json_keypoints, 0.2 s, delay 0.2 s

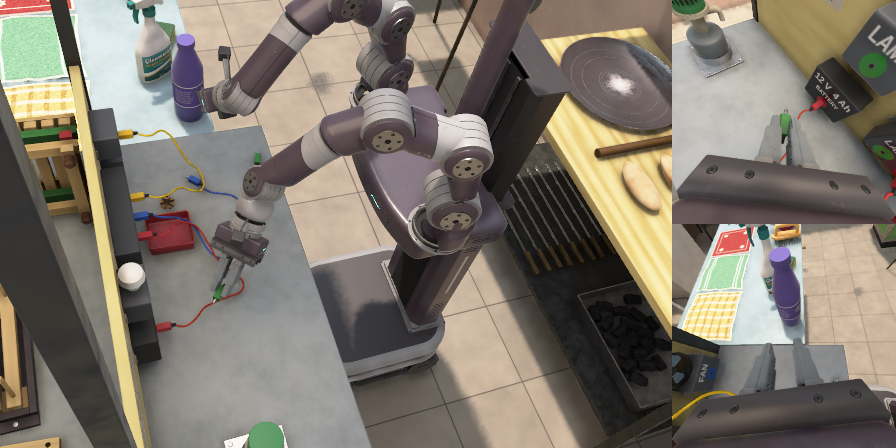R 445 -256 202, 13 -70 -70, -99 -16 -2, 27. L 524 196 151, 47 49 -73, 72 -70 0, 13. Base. Camera 669 806 1324, -29 -49 -82, -94 31 14
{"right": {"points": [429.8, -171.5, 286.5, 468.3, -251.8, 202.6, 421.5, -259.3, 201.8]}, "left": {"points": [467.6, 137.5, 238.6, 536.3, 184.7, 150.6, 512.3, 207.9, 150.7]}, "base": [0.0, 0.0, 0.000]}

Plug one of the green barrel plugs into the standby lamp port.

{"right": {"points": [430.0, -171.4, 286.5, 468.5, -251.7, 202.6, 421.7, -259.2, 201.7]}, "left": {"points": [495.6, 170.9, 266.0, 577.9, 187.0, 179.6, 571.4, 206.4, 179.4]}, "base": [-0.1, 0.0, 0.000]}
